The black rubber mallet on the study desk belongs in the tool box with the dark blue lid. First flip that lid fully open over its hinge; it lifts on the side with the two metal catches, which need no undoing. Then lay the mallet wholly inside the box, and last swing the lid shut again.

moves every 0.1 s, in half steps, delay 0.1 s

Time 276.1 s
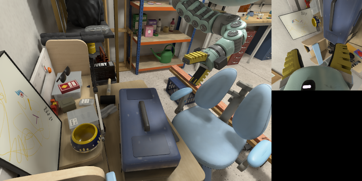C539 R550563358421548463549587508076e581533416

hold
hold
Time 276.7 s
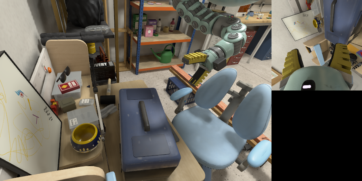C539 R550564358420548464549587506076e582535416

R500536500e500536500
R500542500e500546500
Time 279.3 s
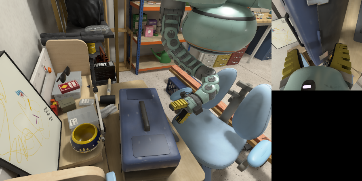C539 R550619358420548464549587506076e582590417

hold
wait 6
R483504493498502514496
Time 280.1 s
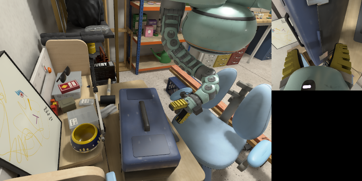C539 R550620358420548464549587506076e582590417

R467508488497502528493
R460506487497502528500
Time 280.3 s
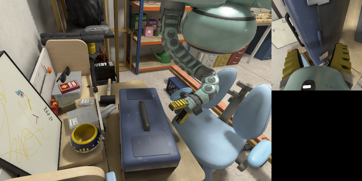C539 R549620358418544464546589506076e581591416

R461504489497502520490
R464504494498500514500
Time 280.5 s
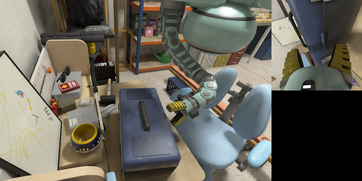C539 R544621356413535464535593504076e579592413

R470500495499500508500
R482500499
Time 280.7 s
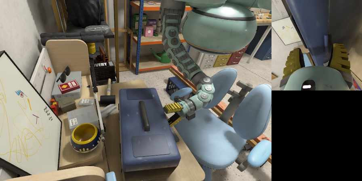C539 R541621356411529464530595503067e577594412

R492500499
hold
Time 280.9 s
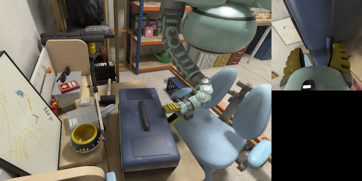C539 R539621355411528464529596503067e576594412

R494500499500500502467
hold
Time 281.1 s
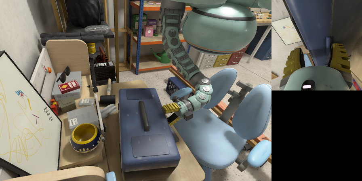C539 R539621355411529464530595503067e576594412

hold
hold
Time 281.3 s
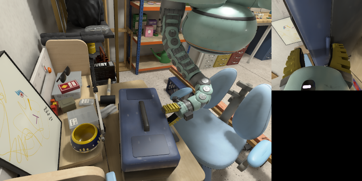C539 R539621355411528464529596503066e576594412

hold
hold
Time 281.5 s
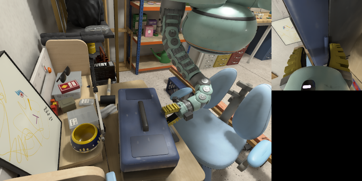C539 R539622356411529464529596503055e576594412

hold
hold
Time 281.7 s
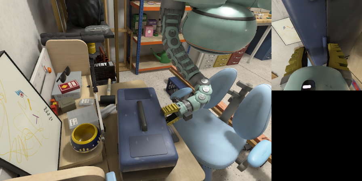C539 R538622356411528464529596503051e576594412

hold
hold
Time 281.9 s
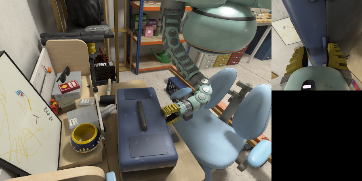C539 R539622356411528464529596503050e576594412

R498498498502500500500
R498502498502500500512
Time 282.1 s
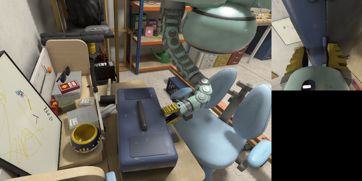C539 R539621356411528464529596503050e576594412

hold
hold
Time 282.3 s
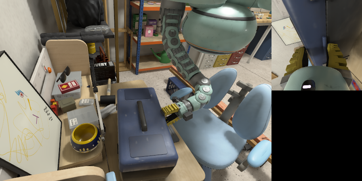C539 R539622356411528465529596503050e576594412

hold
hold
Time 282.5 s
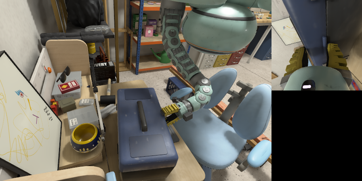C539 R539622356411528465529596503054e576594412

hold
hold
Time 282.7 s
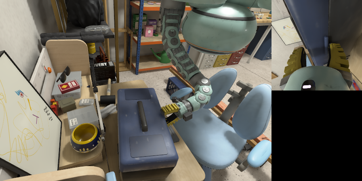C539 R538622355411528465529596504058e576594412

R496500499
R490500498500500500478
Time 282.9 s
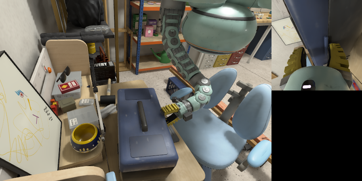C539 R538622355411528465529596504058e576594411

R490500498
hold
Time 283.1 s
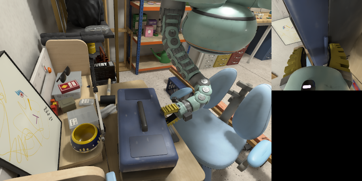C539 R538622355411529464529596504058e575594412

hold
hold
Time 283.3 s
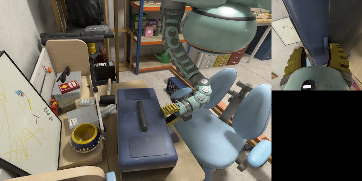C539 R538622355411529464529595504057e575594412

hold
hold
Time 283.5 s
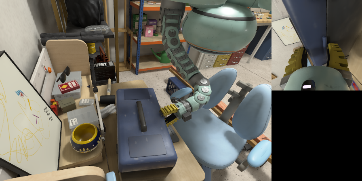C539 R538622355411529465529596504052e575595412

hold
hold
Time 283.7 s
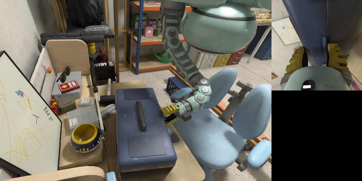C539 R538622355411529465529596504050e575595412

hold
R508496499
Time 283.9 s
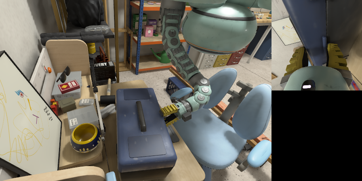C539 R538622355411529465529596504050e575595412

R518498501
R530498501
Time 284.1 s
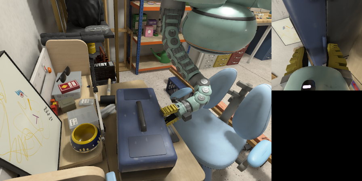C539 R538622355411528465529596504050e575594411

R532498501500500500490
R522498500
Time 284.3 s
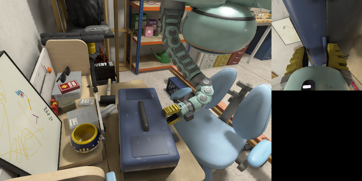C539 R541622356411528465529596504050e577593411

hold
hold
